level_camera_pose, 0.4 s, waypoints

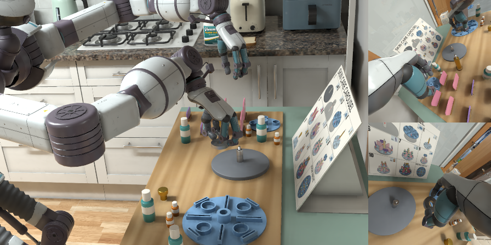R 49 687 1303, -1 100 -3, 65 -2 -76, 27, tips 24 25 135, 25 89 136, 9 56 78. L 119 608 1681, 0 100 0, -57 0 82, 34, tips 21 -31 153, 33 -85 154, 9 -85 154. Base. Camera 821, -4 42 90, 100 8 0
R512672576499600497565498424027t500500500i500500500m500500500 L530652670500600500443500582034t500500500i500500500m500500500 B500500500

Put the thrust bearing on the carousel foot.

R527679594499600496551497414012t501511497i501489496 L530652670500600499443501582034
